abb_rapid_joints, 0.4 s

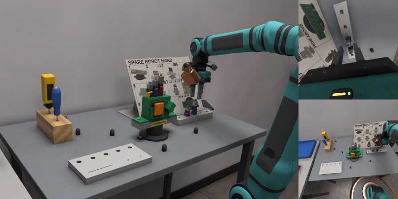R joints 7 -16 119 0 78 -102, 478 -47 124, -1 0 -100, -99 -10 1, 32. Camera -465 864 474, 79 -54 -29, -55 -83 7
MoveAbsJ [6.5,-16.4,119.0,0.1,77.8,-102.3], vmax, fine, tool0;
g_MoveTo 31.8;

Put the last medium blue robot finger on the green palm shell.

MoveAbsJ [6.6,-15.9,121.6,0.1,74.6,-102.2], vmax, fine, tool0;
